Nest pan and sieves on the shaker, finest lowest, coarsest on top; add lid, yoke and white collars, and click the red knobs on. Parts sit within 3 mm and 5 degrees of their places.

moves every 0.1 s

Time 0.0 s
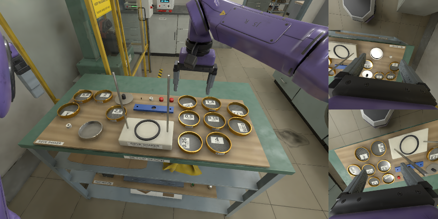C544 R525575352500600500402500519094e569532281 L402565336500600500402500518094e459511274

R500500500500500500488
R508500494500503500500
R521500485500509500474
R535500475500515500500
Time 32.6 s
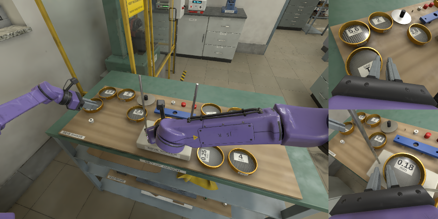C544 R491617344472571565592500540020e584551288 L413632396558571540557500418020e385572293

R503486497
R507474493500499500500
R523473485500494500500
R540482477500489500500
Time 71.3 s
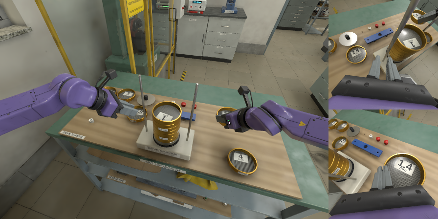C544 R555609351473570566592500538003e624553254 L472599354560571538554499416020e376565278

R451472449 L481531569500491501500
R451472449500499500500 L483531569501491500500
R451472449 L484530570501491500500
R451471449 L484530570501491500500
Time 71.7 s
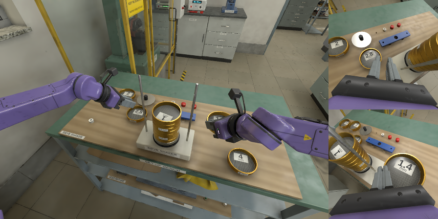C544 R540600336473570566592500538003e622547252 L467609376556571543562499421020e382562288

R449471451e481474508 L485530570501491500500
R447472455499499500500e474470513 L485530570501491500500
R442472463e464467520 L485530570501491500500
R437472474 L486530570501491500500
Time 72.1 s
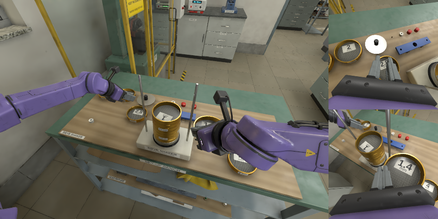C544 R523591322473571565592500539003e615538255 L462618398552571548569499427020e393564300

R433476490 L486530568501491500500
R432482507 L487530563501492500500
R437489527 L490529549501494500500
R444494542 L494526532501496500500
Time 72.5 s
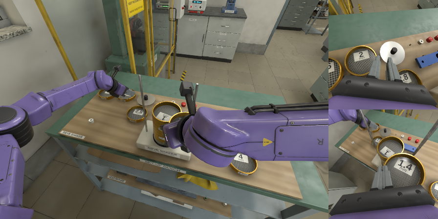C544 R503585322473571565592500539003e598529266 L458627417547571552574499433020e407572310

R458497554 L498518517
R471499558
R483504550
R492507538
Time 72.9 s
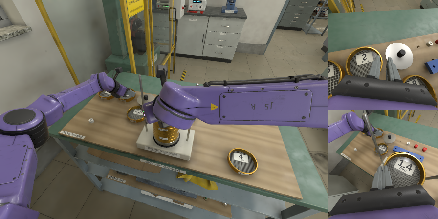C544 R492585339473571564592500539003e585531276 L458632422547571553576500435020e411576313

R497507522501499500500 L501501500
hold
hold
hold
